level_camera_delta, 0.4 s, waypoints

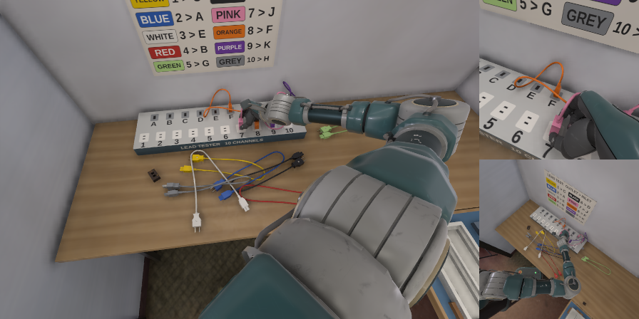R 8 618 548, -42 91 -3, -15 -4 99, 7, tips 16 35 124, 15 71 125, 6 44 70, -10 41 63, -21 41 56. Base. Head -45 57. Camera 693, 0 84 54, 100 0 0

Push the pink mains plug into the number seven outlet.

R500509494497502502493t500512496i502482496m500500499r500500499l500499499 B500501500 E501500
